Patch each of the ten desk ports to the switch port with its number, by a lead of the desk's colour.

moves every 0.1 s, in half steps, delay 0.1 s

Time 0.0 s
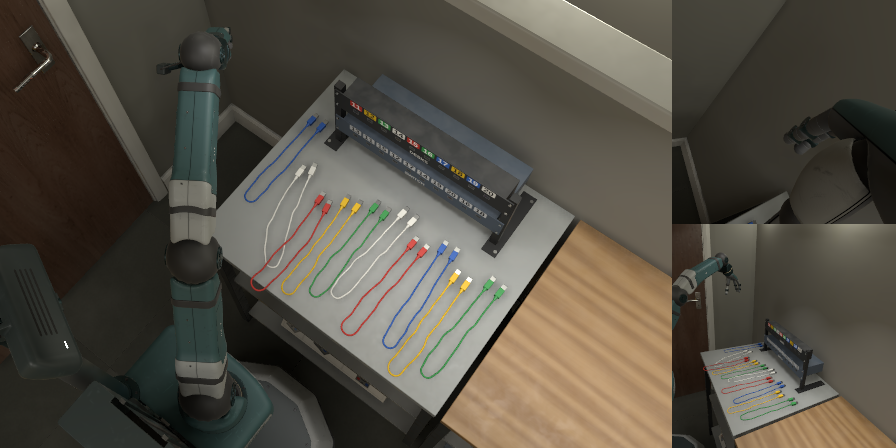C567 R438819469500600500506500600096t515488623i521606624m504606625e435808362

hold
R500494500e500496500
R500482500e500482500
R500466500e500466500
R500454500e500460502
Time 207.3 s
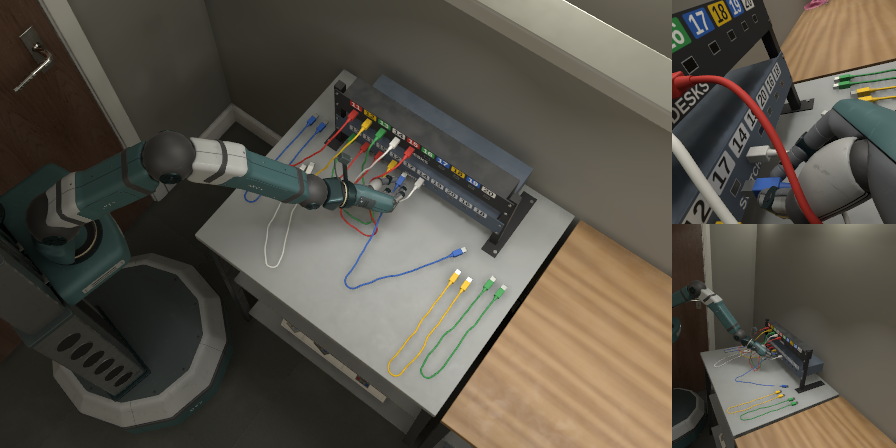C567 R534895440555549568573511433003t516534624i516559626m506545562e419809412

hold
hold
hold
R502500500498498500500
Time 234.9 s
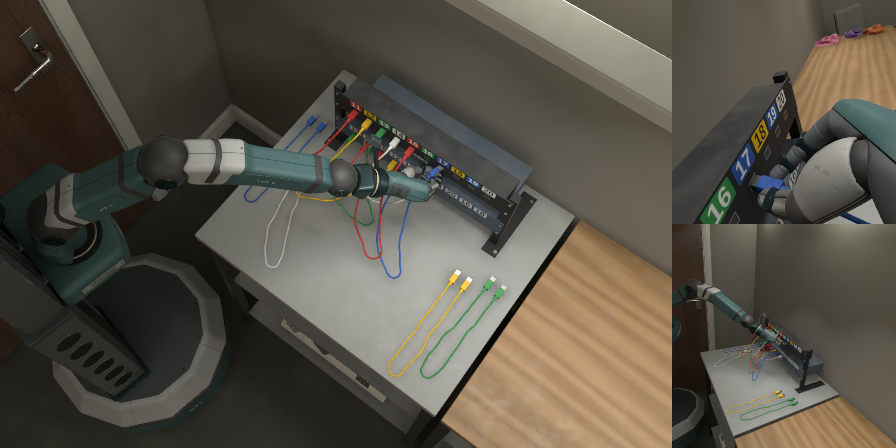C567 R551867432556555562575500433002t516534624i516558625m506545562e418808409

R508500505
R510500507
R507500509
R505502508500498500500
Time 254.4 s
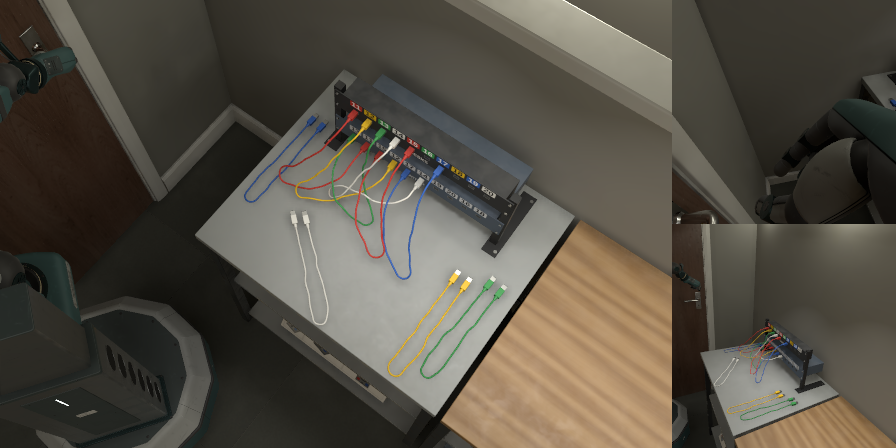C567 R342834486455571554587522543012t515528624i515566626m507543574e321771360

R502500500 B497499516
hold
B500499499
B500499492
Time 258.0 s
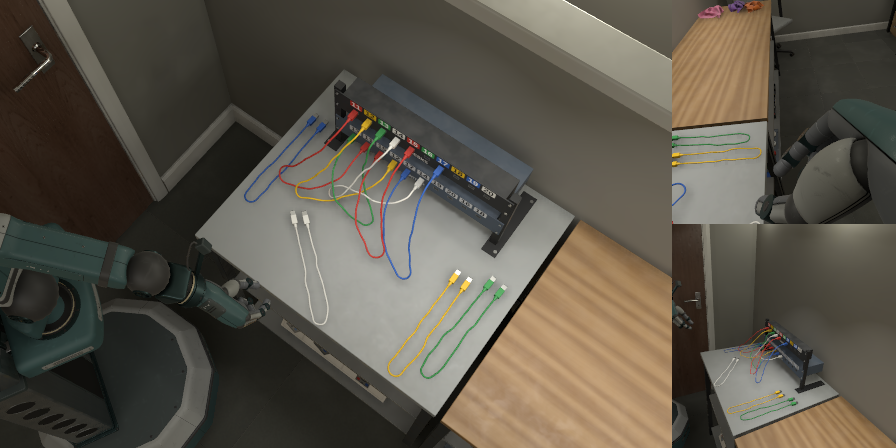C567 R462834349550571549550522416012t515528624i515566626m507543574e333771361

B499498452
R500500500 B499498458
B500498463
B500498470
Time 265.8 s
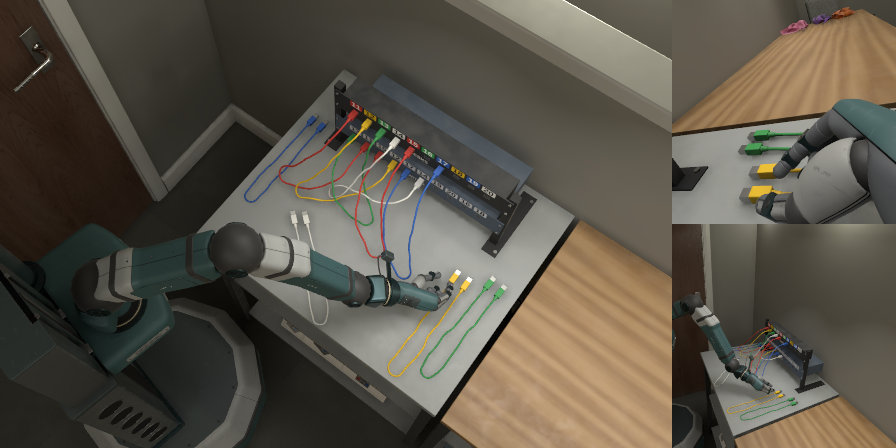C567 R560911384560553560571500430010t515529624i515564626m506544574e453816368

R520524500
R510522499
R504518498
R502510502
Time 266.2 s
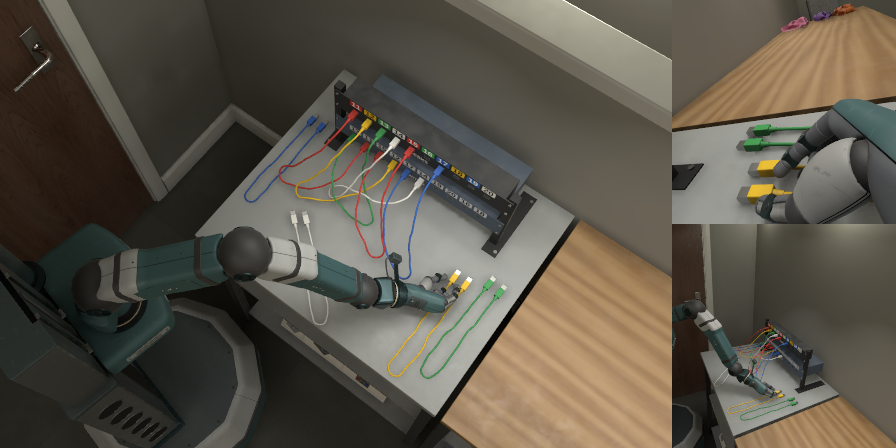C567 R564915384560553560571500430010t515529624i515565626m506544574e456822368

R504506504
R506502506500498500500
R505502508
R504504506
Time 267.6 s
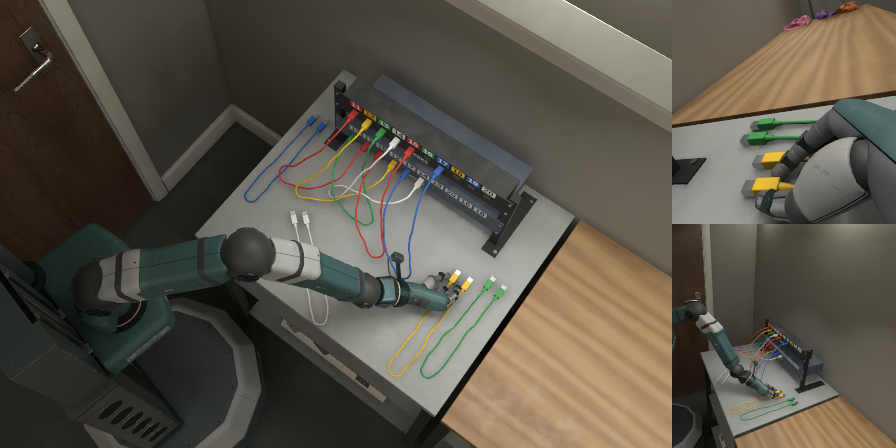C567 R565917386559553561572500430004t516533625i516560626m506544574e457824369

Rt499504499i501495499
Rt500511496i502489496m500500498
Rt500517493i502483492m500500497
Rt500519493i503482492m500500497
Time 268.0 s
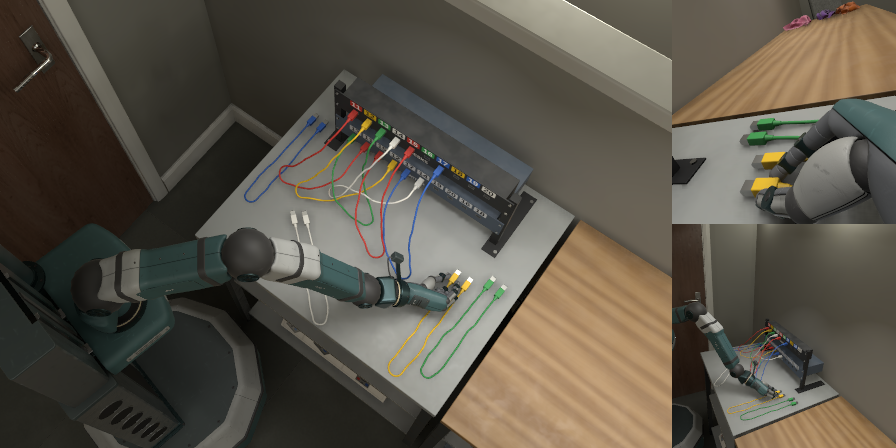C567 R565917386559553561572500430002t517533625i516558626m506544574e457824369

Rt500520493i503482493m500500497
Rt500519493m500500497
Rm500500497
hold
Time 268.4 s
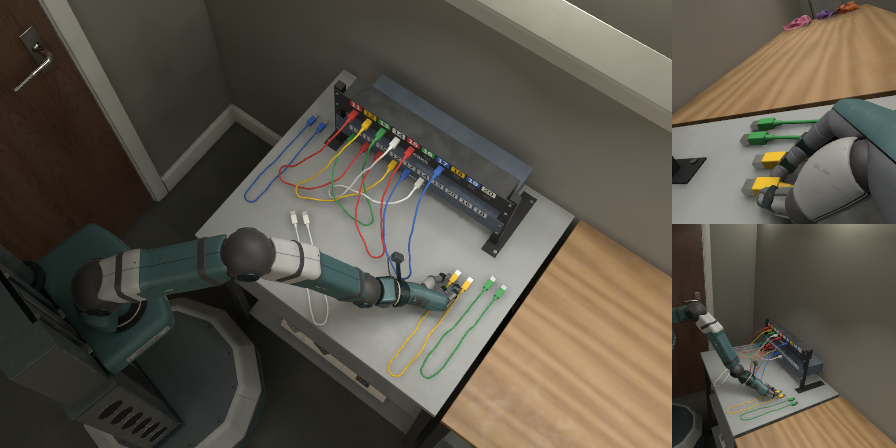C567 R565917386559553561572500430001t516535624i516558626m507544570e457824369

R498502498m500500497
R498490498
R498476498m500500497
R503460510502500500500t501516495i503484494m500500497
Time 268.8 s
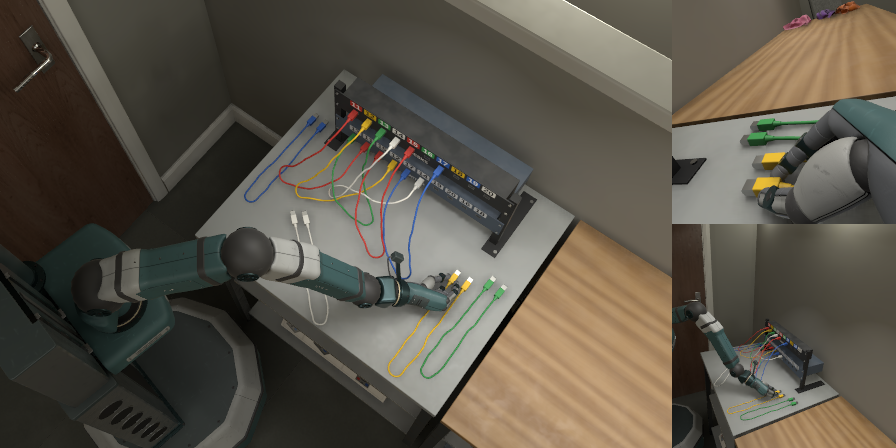C567 R565916385559553561572500430001t516535624i516558626m507544566e457824369

R508454527504498502500t501510497i502489496
R515448545506496502500t500509498i501491497m500501498
R520446558506494502500i501491497
R523444566506494502500t501510497
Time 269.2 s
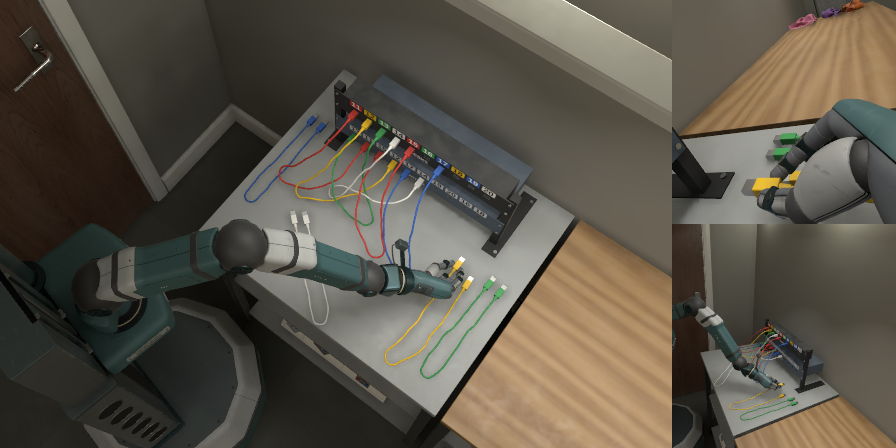C567 R567906392557552563573503431002t516534625i516558626m507545563e454818370

R523450566506494502500
R518458558506494502500
R515472545
R513484533502496500500
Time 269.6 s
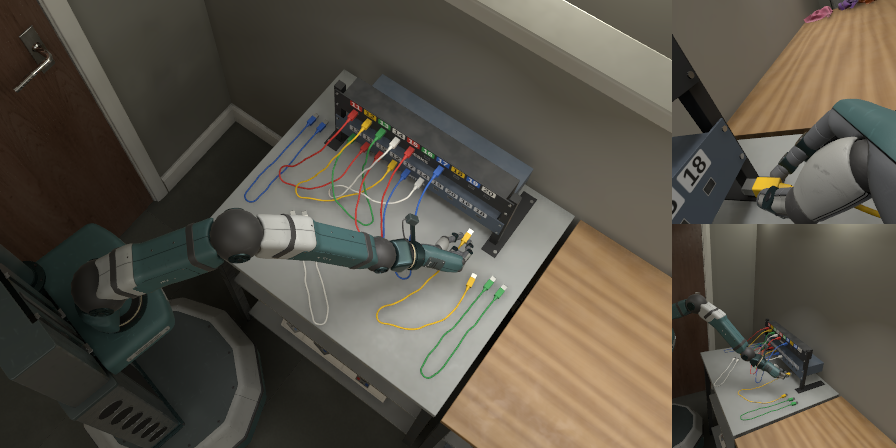C567 R572896405554550568575507435003t516534625i516558626m507545563e452816375

R514496523
R509500513
hold
hold
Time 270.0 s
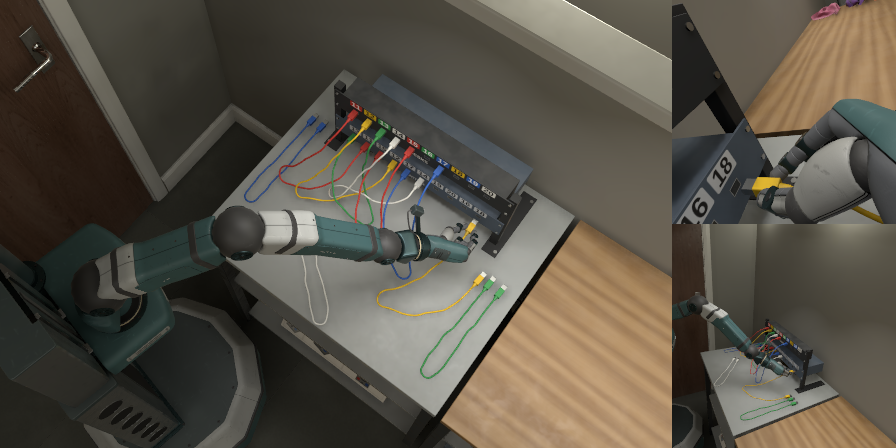C567 R574895409553550569576508436003t516534625i516558626m507545563e453818377

hold
hold
hold
hold
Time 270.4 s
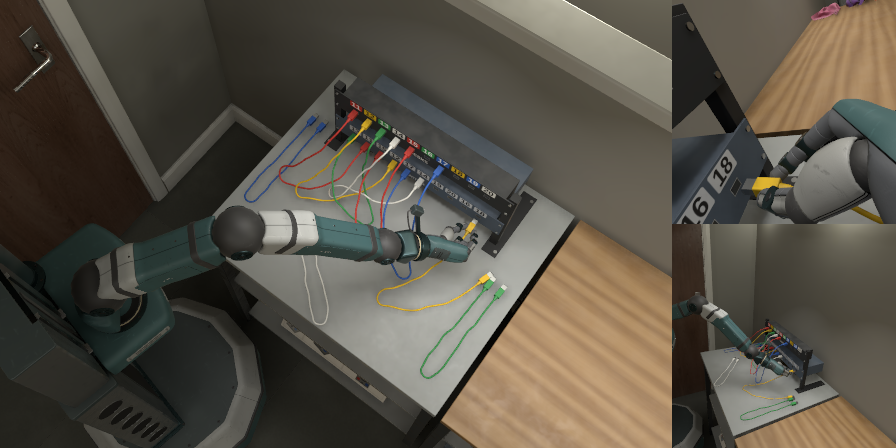C567 R574895409553550569577507436003t516534625i516558626m507545563e453818377

R500500502500500500500
R504500506500500502500
R507500511498498504500
R509500511
R507500509
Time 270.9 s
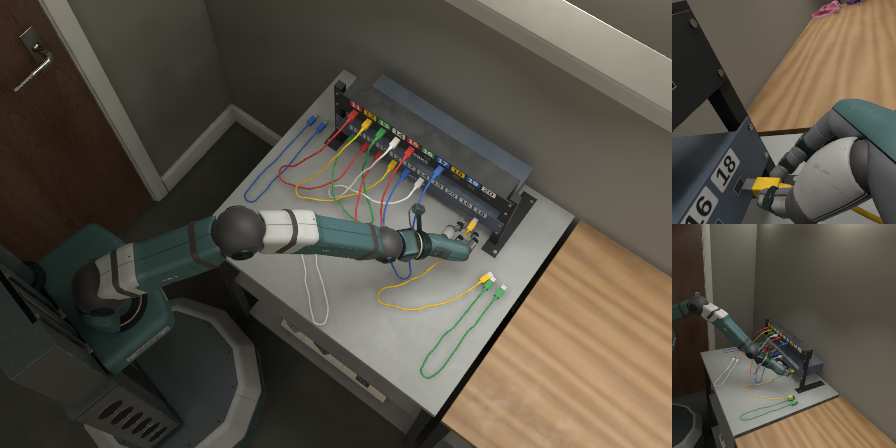C567 R575895410551551569577508437003t516534625i516558626m507545563e453819378

hold
hold
R500502502500500500500
R502500502
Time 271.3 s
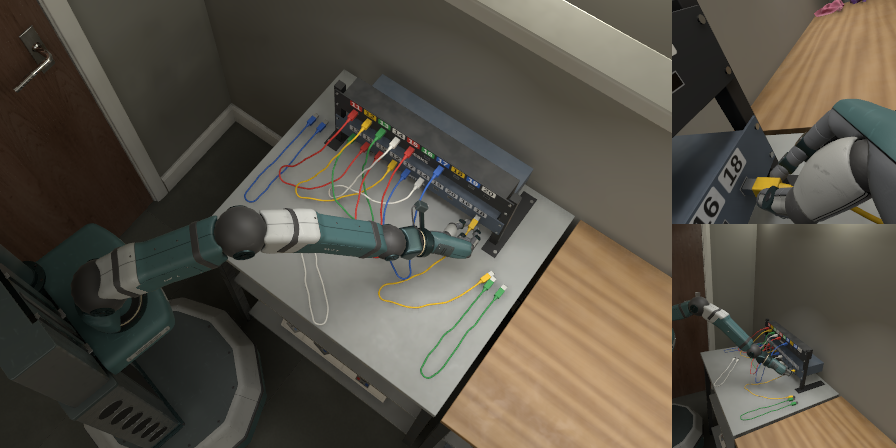C567 R575895411551551569577508437003t516534625i516558626m507545563e454820378

R504500504
R504500506
R504500506t501511497
R504500504t502512496i502488496
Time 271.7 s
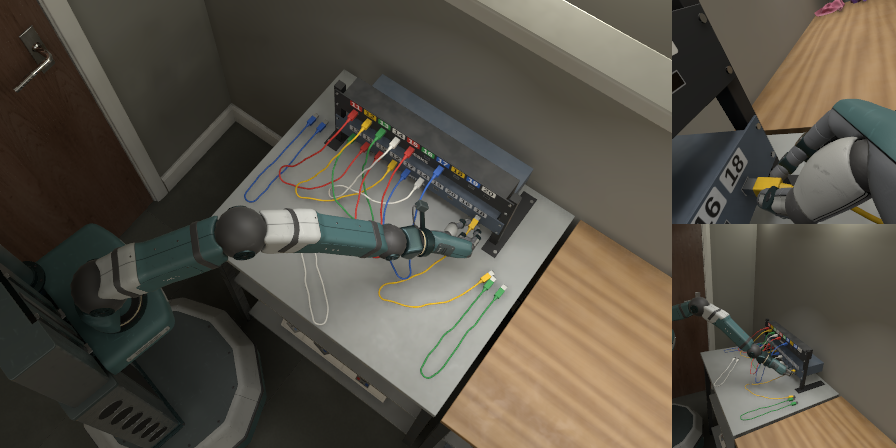C567 R576895412551551569577508437002t516534624i516558626m507545563e454820378

Rt502514495i502486495
Rt503516495i503485495
Rt503521492i504480491
R503500508t505533485i507468484m500500501
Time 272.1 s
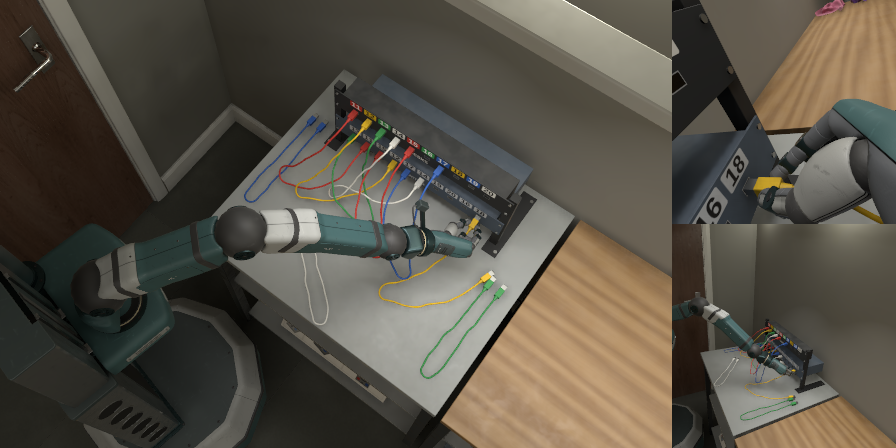C567 R576895412551551569577508437002t516535624i516558626m507545563e454820378

R503498512500498500500t505538479i506462477
R499496514t506538479i506462477
R499498514
R503500518500498500500t506537480m500500499
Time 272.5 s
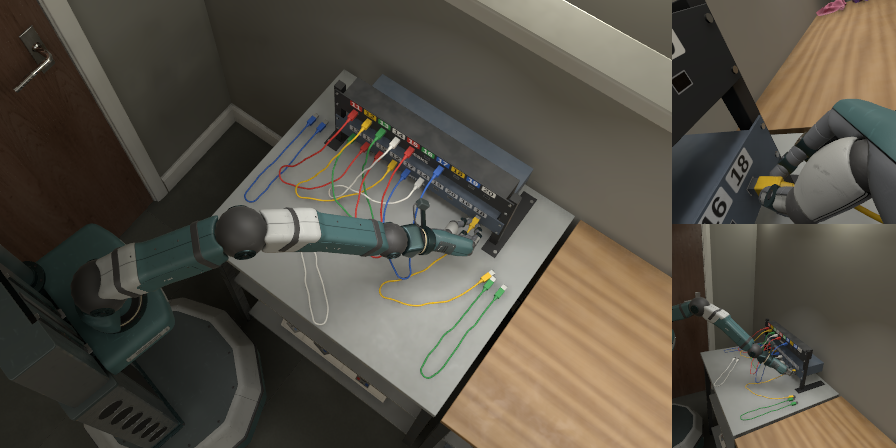C567 R576895413551551569578508437000t516536624i516558626m507545564e454820378

R504500522
R508500527500496498500
R512500533
R510500531500496500500
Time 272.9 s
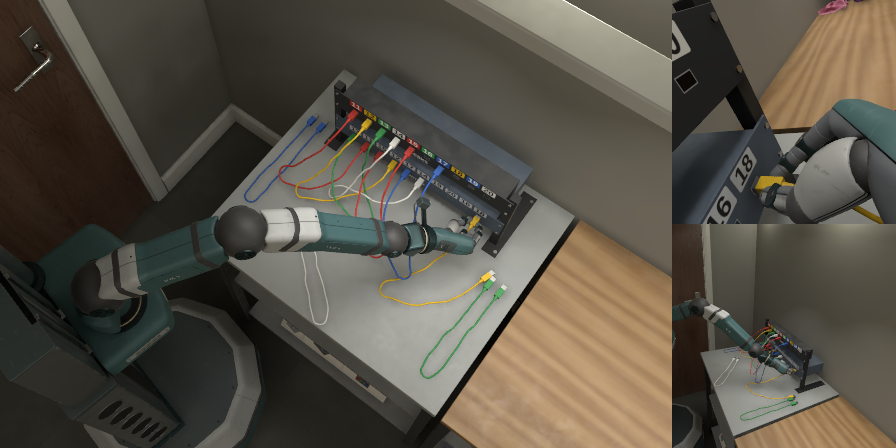C567 R577895414550551570578508438000t515537624i516558626m507545563e454822379

Rt506537480
hold
R504502522
hold
hold
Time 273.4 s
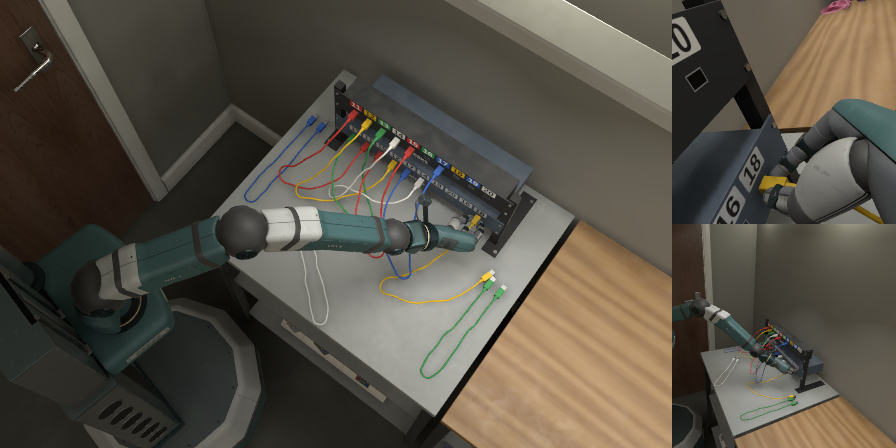C567 R577895415550551570578508438000t512538623i516559626m507545563e454822379

R500502506500500498500t506528487i506468484
R496502494t502510497i502488496
R497502492500502500500t500499500i500501500
Rt499497500i499503500
R495496490t499495499i499504499
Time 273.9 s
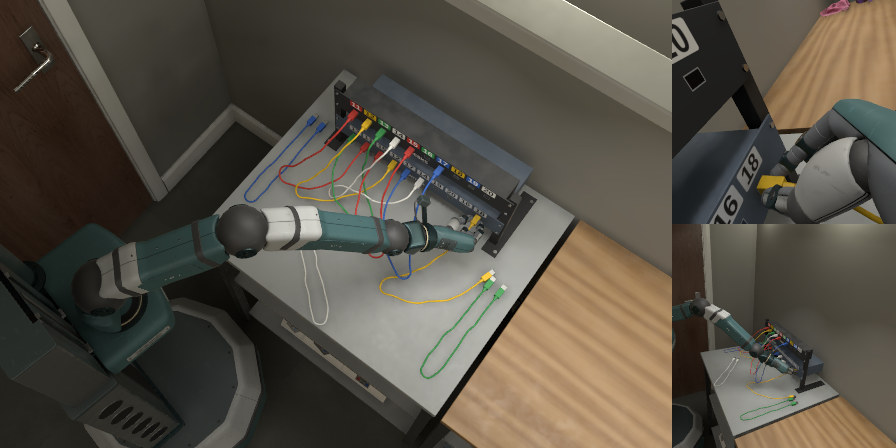C567 R577895415550551570578508438002t513536624i516561626m507545563e454821379

R489488481500502500500t500484500i499514499m500499505
R486478471500504500500t502486501i500513499m500499504
R485482461498504500500i500507500m500499507
R494500441496506498500m499500506
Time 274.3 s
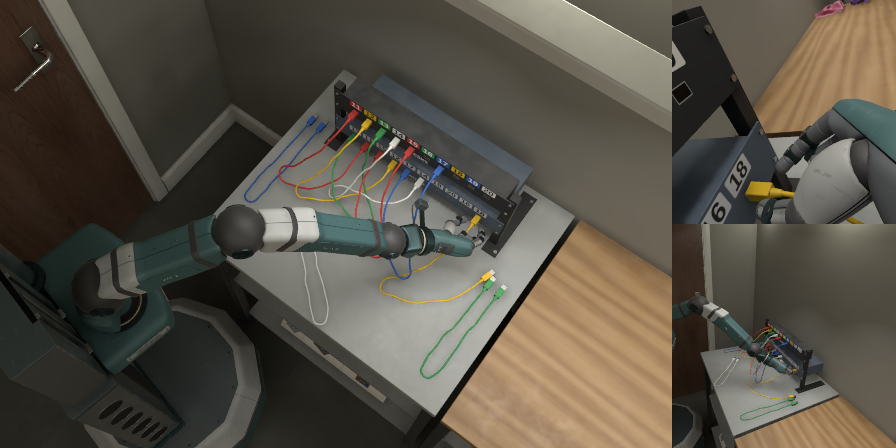C567 R575892409552551569577508436022t514522624i515574625m507544567e452816376

R504524424496508496500i500499500m499500506
R512548419494508496500m500500504
R516562423494508496500
R515562441494506498500
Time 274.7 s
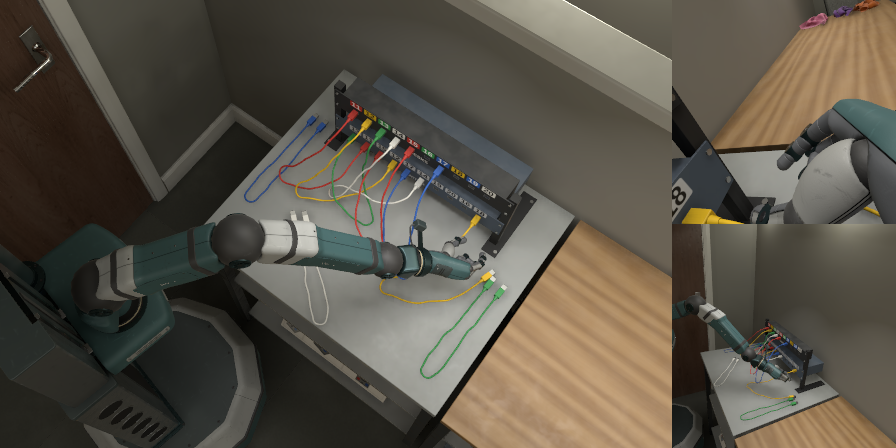C567 R576896396556552564574504432024t515520624i515574625m506543573e454818372

R511554457496504498500
R508540471496502498500
R506530478498502498500
R503514488
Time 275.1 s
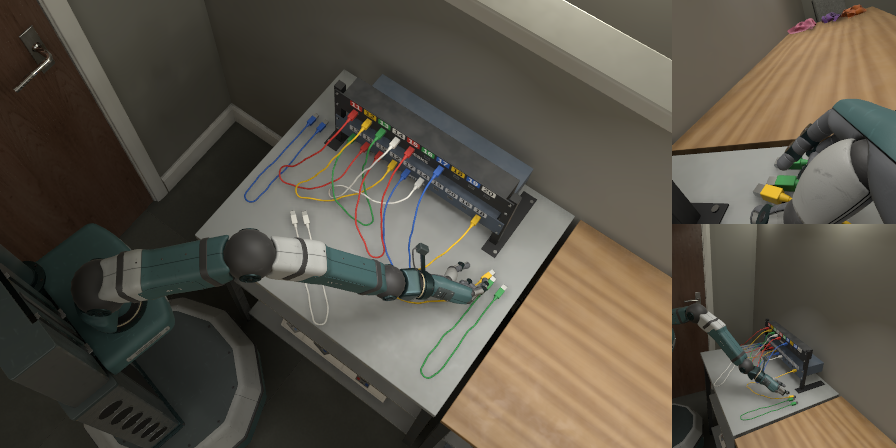C567 R578909386559553560571500430024t515520624i515574625m506543574e458828368

R500506496
hold
hold
R499508492t500505500i500495500
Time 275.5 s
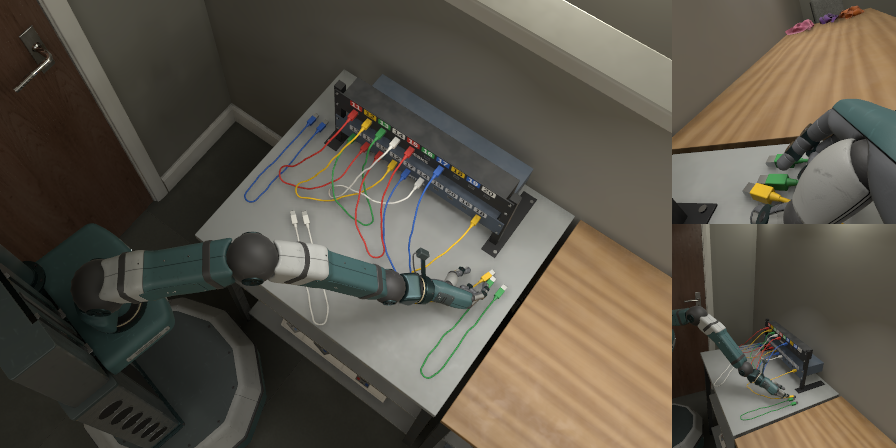C567 R579910385560553560571500429024t515520624i515574625m506543574e458828368

R495516486500502500500
R495524484t500505500i500495500
R497524488500502500500t500504500i500495500
R499522492t501500500i500499500
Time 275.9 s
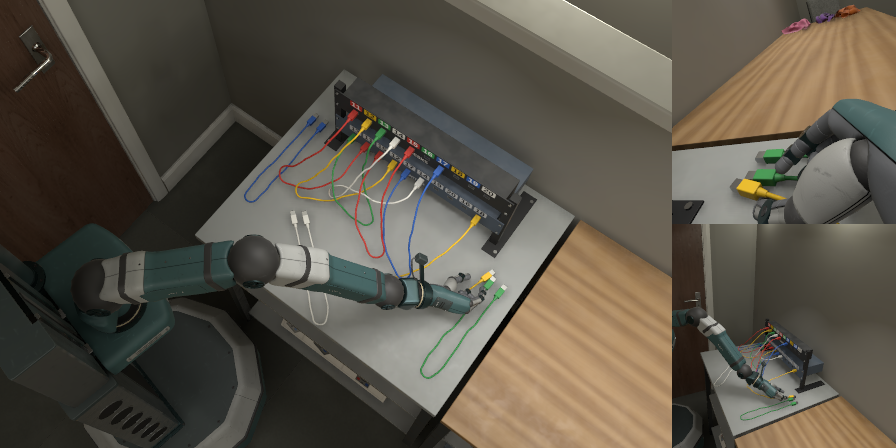C567 R578914382561553559570500429016t515525624i515569625m507543574e459830367

R500518498t501510498i501490498m500500499
R512510507t500502500i500498500m499500500
R521504516500498500500t500509498i501491498m500500499
R527502520t500497501i500502501m500500501
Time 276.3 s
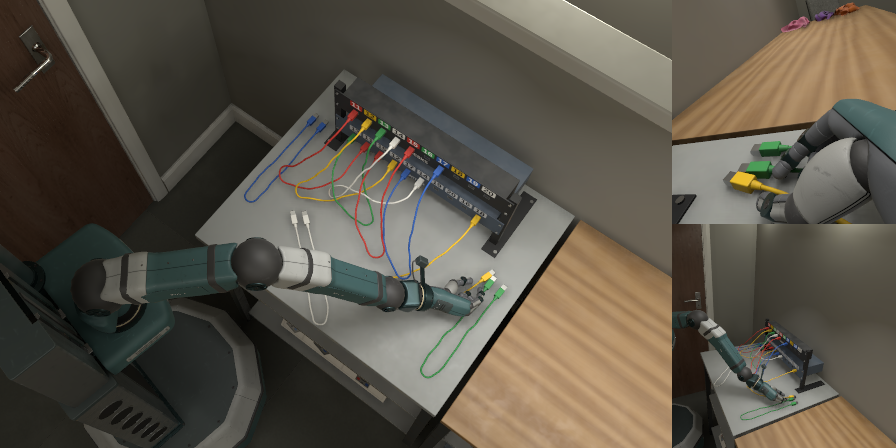C567 R579917383561553560570500429008t515530624i516563625m506543574e460833367

R528500522500496500500t500497501i499504501
R521504518i499505501
R511506509
R504504502
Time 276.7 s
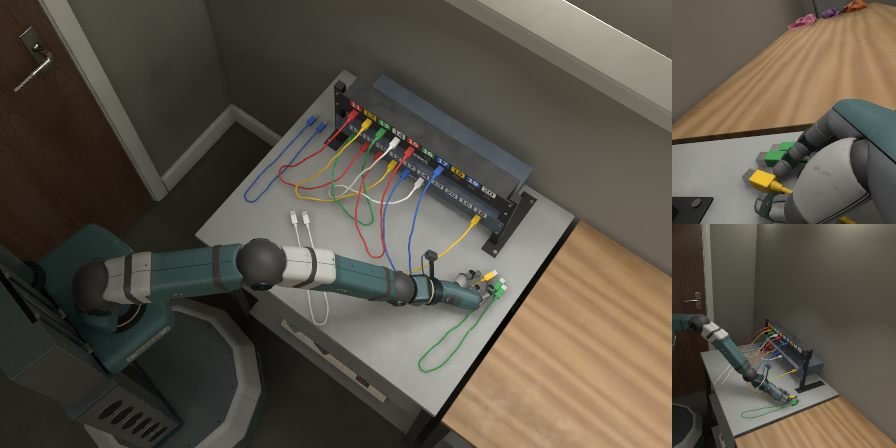C567 R584917387559553561571500430010t516529624i515564625m506543574e461839369

R502504500
Rt498499500
hold
Ri500502501
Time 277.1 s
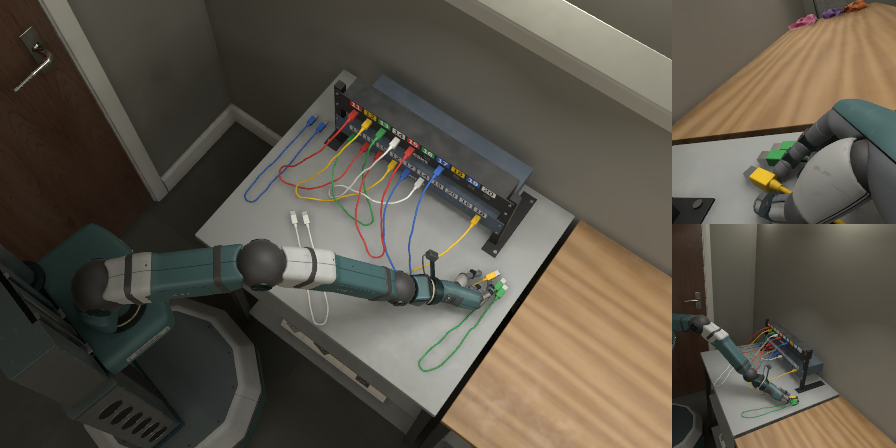C567 R585917387560553561571500430010t516528624i515564625m506543575e462840369

R500504500
Rt497499500i499502500
Ri499502500
hold
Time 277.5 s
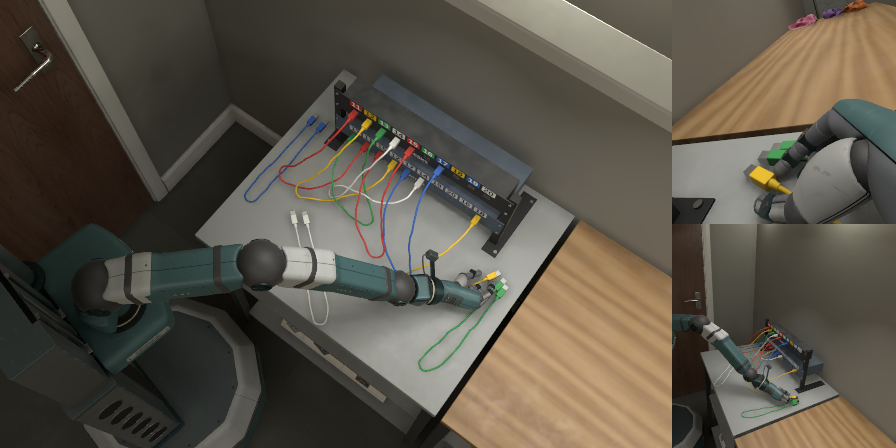C567 R585917387560553561571500430011t516529624i515565625m506543575e462840369

hold
R506504500t497499500
R512504501
R514506501
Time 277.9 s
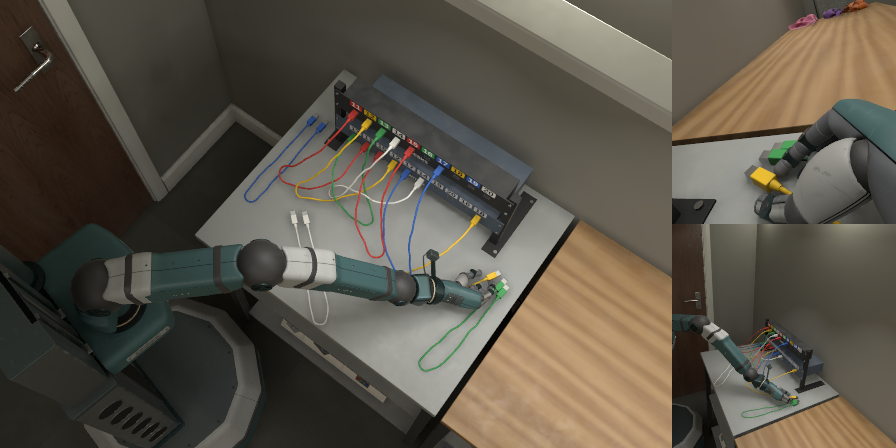C567 R585917387559553561572500430011t515528624i515566626m506543575e462840369

R512506501i499500500
R508506501t497500500i499500500
Ri500500499
Ri500501500
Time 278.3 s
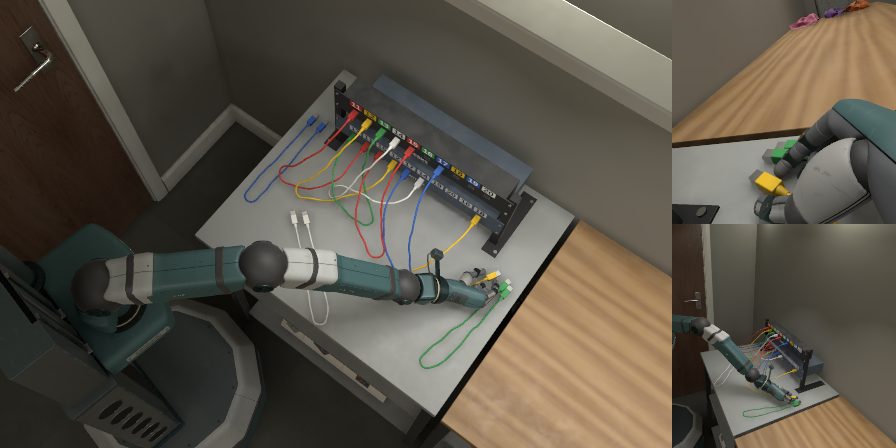C567 R587917388559553561572500430012t515528624i515565625m506543575e462843369

Ri500501500
Ri500500501
Rt497501500i500499500
hold
Rt498505500i500494500
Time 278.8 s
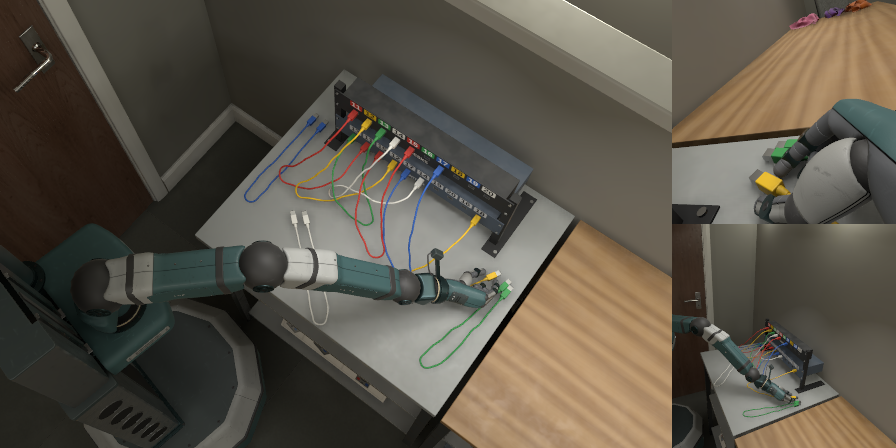C567 R587917388559553561572500430011t515528625i515565625m506543574e462843369

Rt499505500
Rt499506500i500494500
Rt499506500i501493500
Rt499502499i500497499
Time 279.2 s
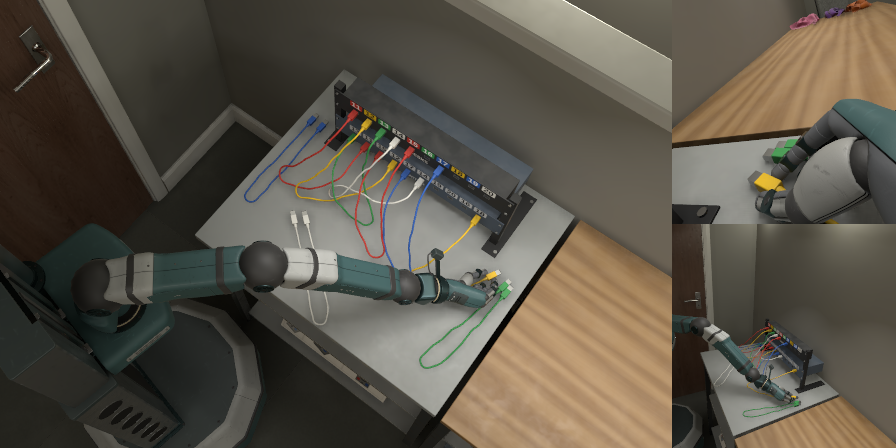C567 R588917388559553561572500430005t516532625i515560626m506543574e462843369

Rt500509497i502491497m500500498
Rt500515494i502485494m500500497
Rt500519493i503482493m500500497
Rm500500497
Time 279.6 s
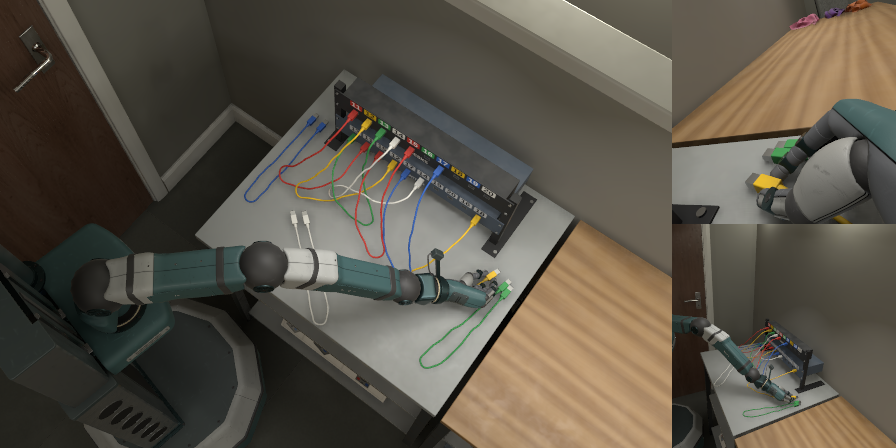C567 R588917387559553561572500430002t516534624i516558626m506544572e462843369

Rt501517494i503481492m500500497
Rm500500497
Rm500500497
hold
R498502500m500500497
R496488498
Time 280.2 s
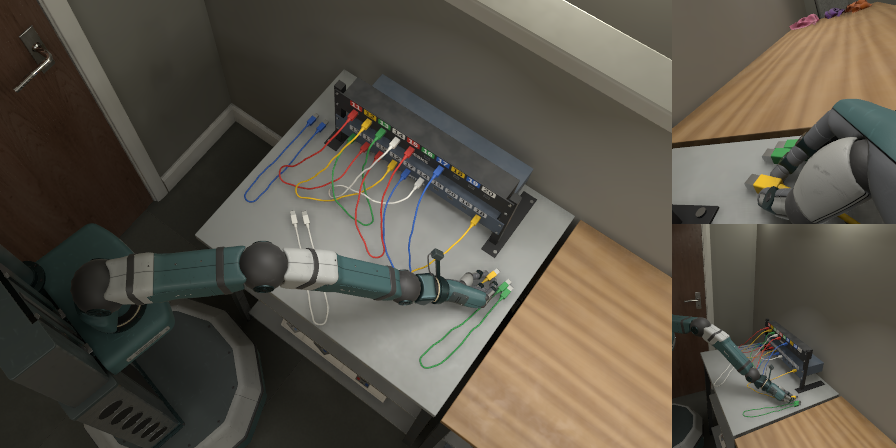C567 R588917387559553561572500430001t516535624i516558625m507544567e462843369

R494472500m500500497
R487454509500498500500t501512496i503487495m500500497
R476446522t501507498i502491497
R463436535500496502500m500501498
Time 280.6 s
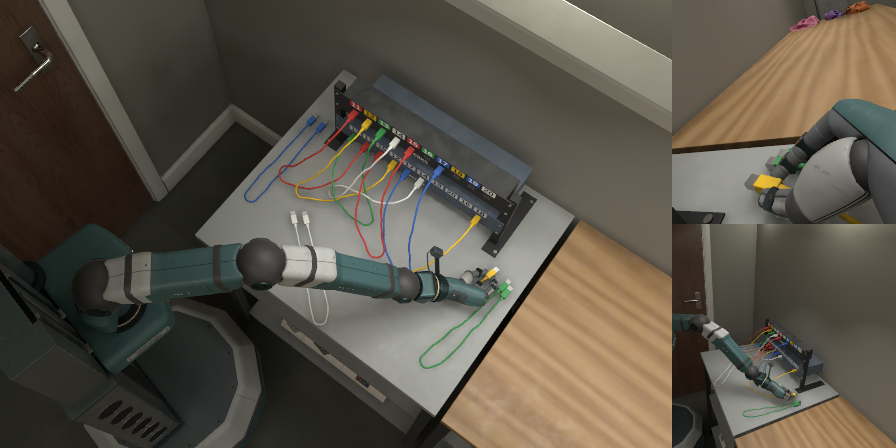C567 R586912388559553561572500430002t516534624i516558625m507544564e461837369

R455432543502494502500i501491497
R450430548502492500500t501509498i501490497
R450430552500492500500t501511497i501488496
R450430552500492500500t502513496i502486495
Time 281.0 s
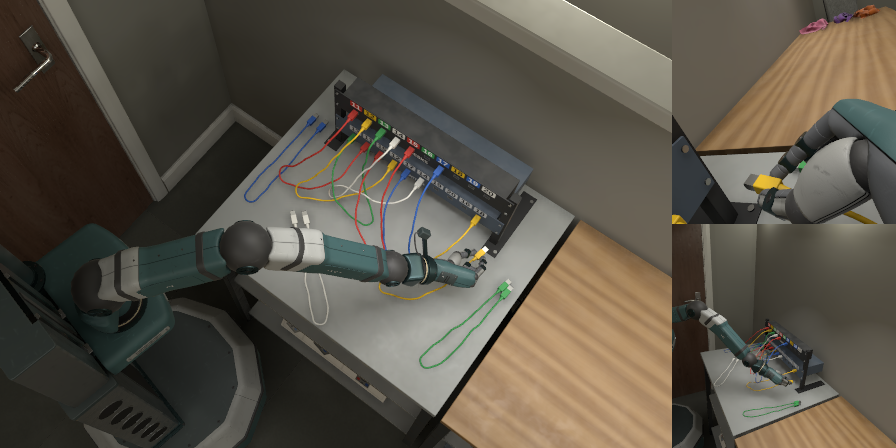C567 R577898396556552564574501433003t515534624i516558626m507545562e455821372

R452430552502492502500t502514495i503485494
R452430552502492502500t502516495i503483494
R450432552502492500500t502517494i503481492
R450430552502492500500t502512496i501487495
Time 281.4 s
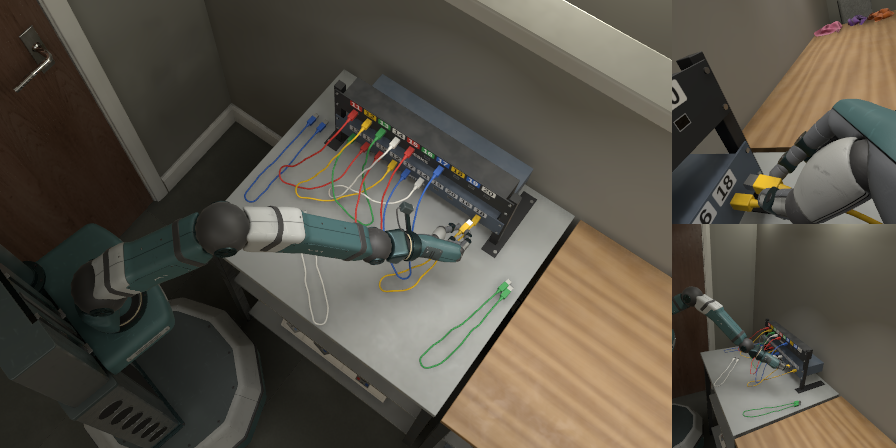C567 R567884406553552567578502438002t516534624i517558626m507545562e446806375

R452432552500492502500t502514496i502485494
R462446545500492502500t502512496i502487495
R475462540500494500500t502510497i502489496
R493480534500494500500t502508498i501492497
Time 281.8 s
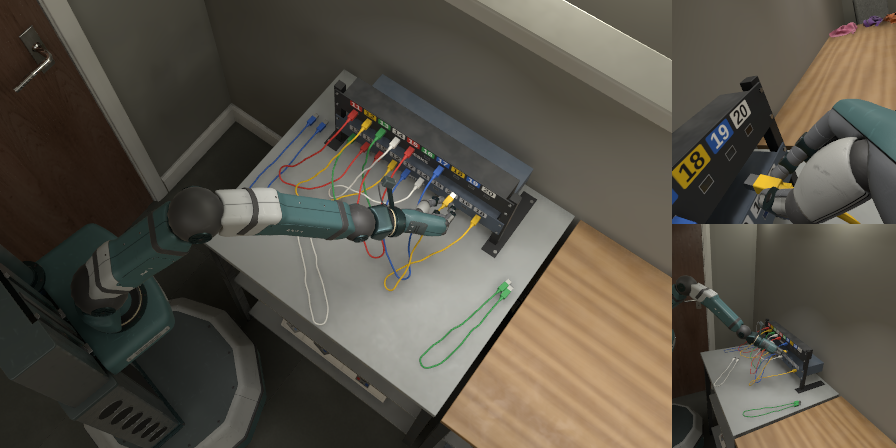C567 R557869417548552571582503443002t516534624i516558625m507545562e435795378

R508492529
R509498517
R504500506
hold
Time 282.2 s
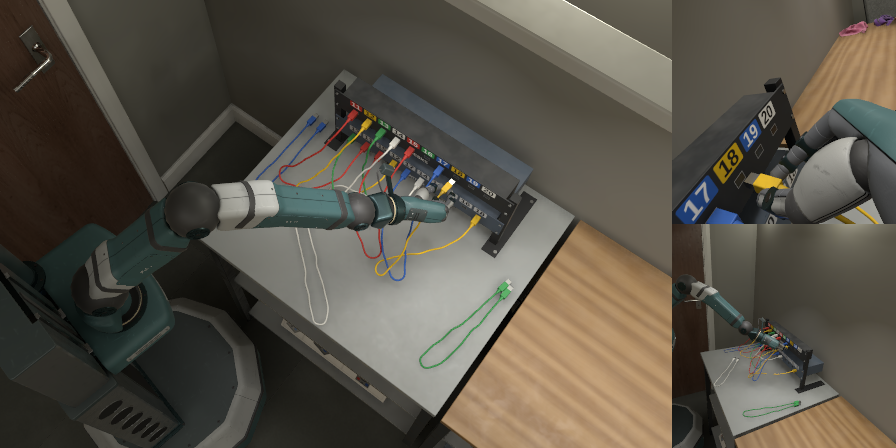C567 R557867422546552572583503444003t516534624i516559625m507545562e436796379

hold
hold
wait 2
R506502504502500504500
R509502509504502506500
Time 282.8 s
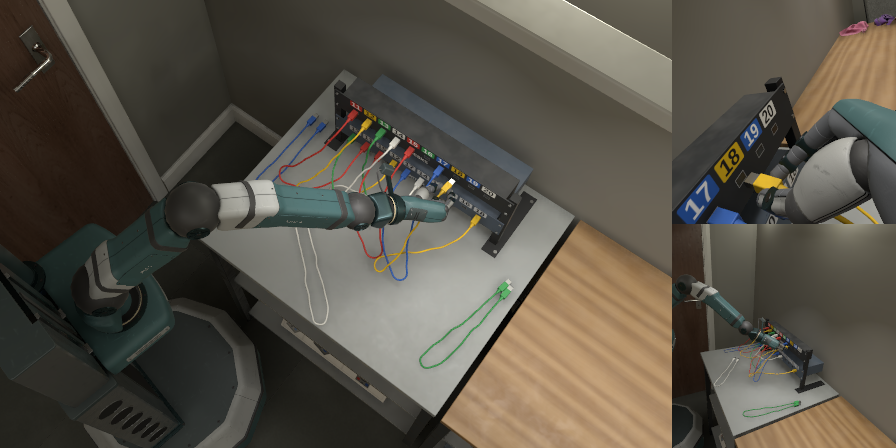C567 R557868422546552572583503444003t516534624i516559625m507545562e436796379

R509502511
R507500509500500502500
R504498504
R500498504
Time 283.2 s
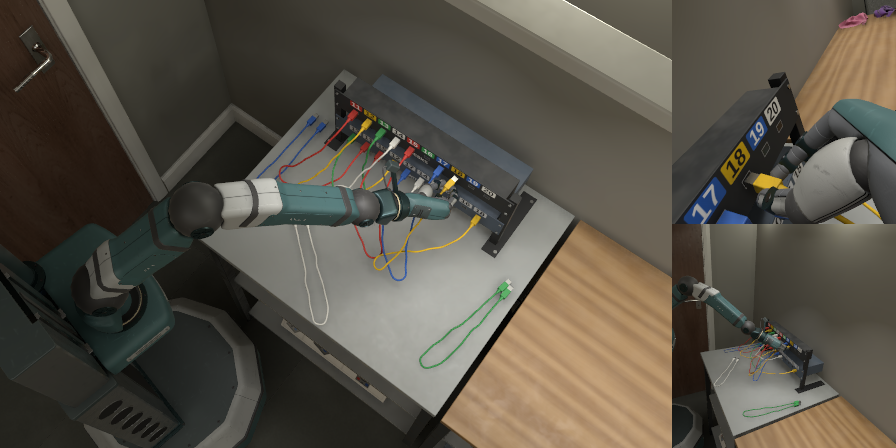C567 R559868424545552572583506444003t516534624i516559625m507545562e437797380

R500500504500500500500
R502500504
R504500504
R506500506
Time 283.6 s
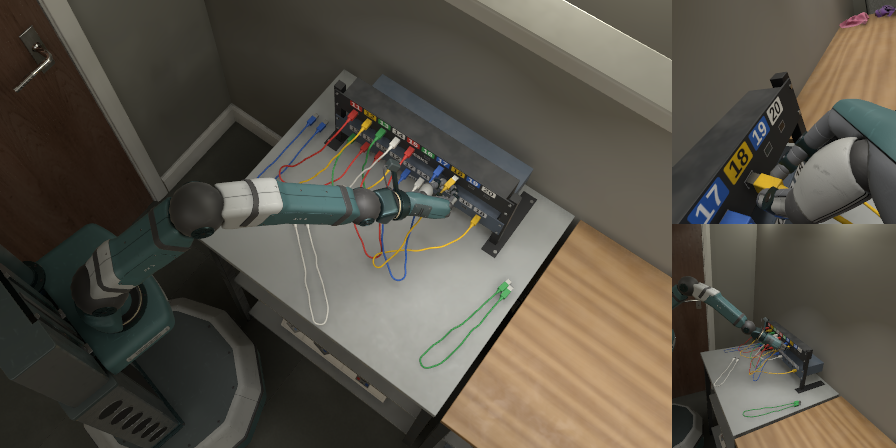C567 R559868424545552573583506444003t516534624i516558625m507545562e437797380

R504500506500500500500t502510497i502489497
Rt502512496i502488496
Rt502514496i502486496
Rt503515495i503484494
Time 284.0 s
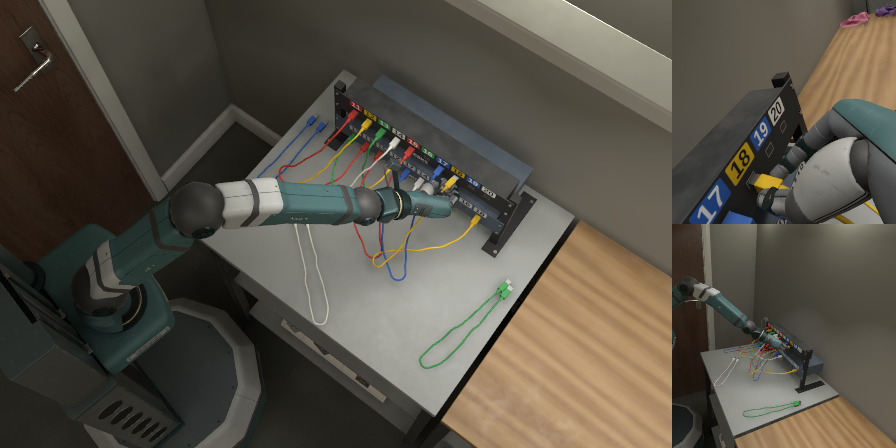C567 R559868425545552573583506445003t516534624i516558625m507545562e438798380

Rt503518494i503482493
R506500504
R508498507
R507500511
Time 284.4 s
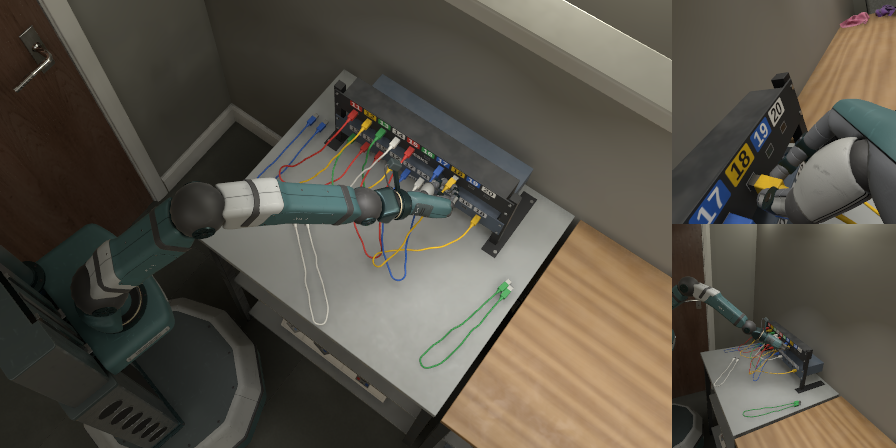C567 R560868425545552573583506444002t516534624i516557625m507545562e438798380

R507502513500498500500
R505500510
R505500512
hold
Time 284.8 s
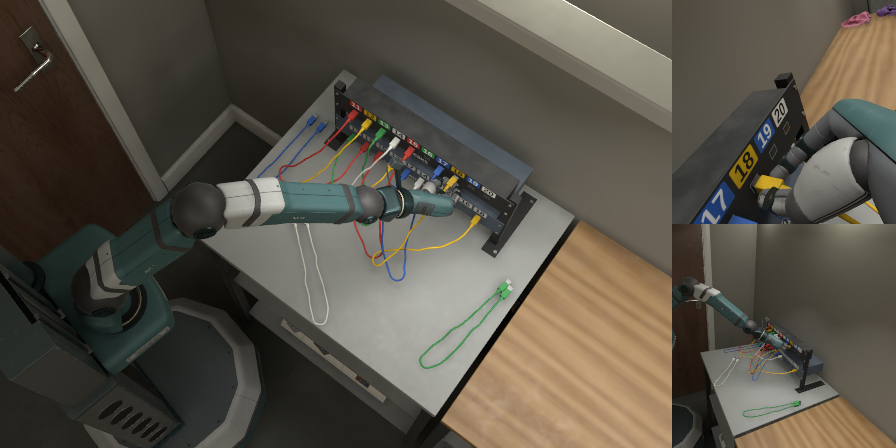C567 R561867425544552573583506445002t515534624i516558625m507545562e438799380

hold
R504500506
R504500502500500500500
R504502502
hold
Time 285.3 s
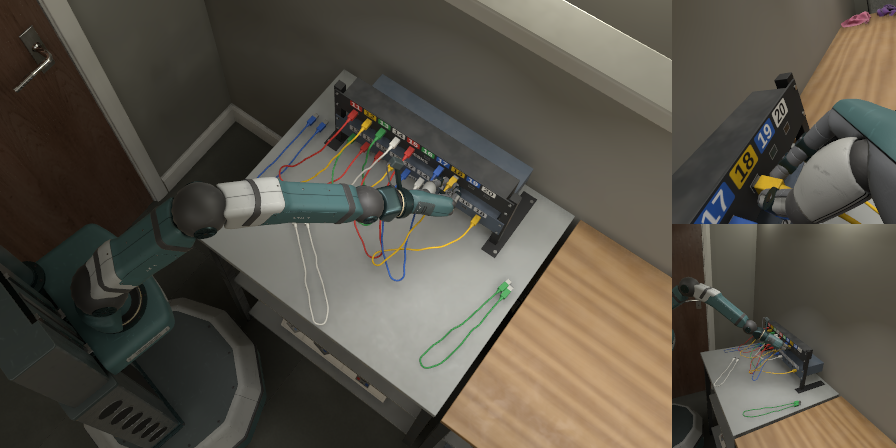C567 R561867425544552573583506445002t515534624i516557625m507545562e438799380

hold
Rt502509497i501491497
Rt499500500i500499500
R496500496492496497500t500498500i500502500
R491502485484494495500t500497500i499503500
